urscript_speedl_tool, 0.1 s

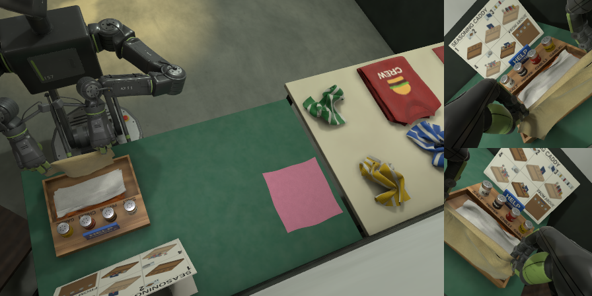R -470 1057 426, 0 100 0, 51 0 -86, 0, tips 18 47 121, 23 59 126, 6 54 124, -10 42 56, -22 42 51. L -299 1057 499, 0 100 0, -26 0 96, 0, tips 16 -49 122, 26 -48 125, 6 -48 123, -10 -43 56, -22 -42 51. Base. Camera 1216, 10 89 44, 99 -11 0

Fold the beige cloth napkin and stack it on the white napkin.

speedl(in_tool([-0.019, -0.079, 0.024, 0.00, 0.00, 0.00]), a=5) # right
rq_move(254) # right
set_thumb([0.000, 0.000, 0.000]) # right
set_index([0.000, 0.000, 0.000]) # right
set_middle([0.000, 0.000, 0.000]) # right
set_ring([0.000, 0.000, 0.000]) # right
set_little([0.000, 0.000, 0.000]) # right
speedl(in_tool([0.040, 0.076, 0.023, 0.00, 0.00, 0.00]), a=5) # left
rq_move(255) # left
set_thumb([0.000, 0.000, 0.000]) # left
set_index([0.000, 0.000, 0.000]) # left
set_middle([0.000, 0.000, 0.000]) # left
set_ring([0.000, 0.000, 0.000]) # left
set_little([0.000, 0.000, 0.000]) # left
set_base([0.000, 0.000, 0.00])
